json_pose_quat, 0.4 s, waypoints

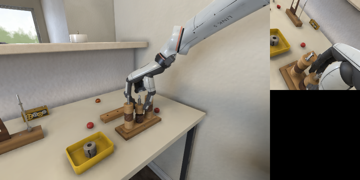R 549 -51 106, 0 3 -100, 88 47 2, 28, tips 21 40 176, 34 89 179, 8 90 177, -14 60 80, -31 60 72. Base. Camera 186 276 360, 72 -60 -36, -65 -76 -1
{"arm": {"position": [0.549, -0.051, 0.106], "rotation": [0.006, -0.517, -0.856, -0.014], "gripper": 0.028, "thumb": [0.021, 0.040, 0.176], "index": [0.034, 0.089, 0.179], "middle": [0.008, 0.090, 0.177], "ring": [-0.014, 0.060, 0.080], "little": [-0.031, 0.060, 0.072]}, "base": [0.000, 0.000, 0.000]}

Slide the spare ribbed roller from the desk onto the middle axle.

{"arm": {"position": [0.549, -0.052, 0.093], "rotation": [0.004, -0.517, -0.856, -0.015], "gripper": 0.014, "thumb": [0.023, 0.051, 0.174], "index": [0.033, 0.082, 0.177], "middle": [0.008, 0.086, 0.176], "little": [-0.030, 0.059, 0.073]}}
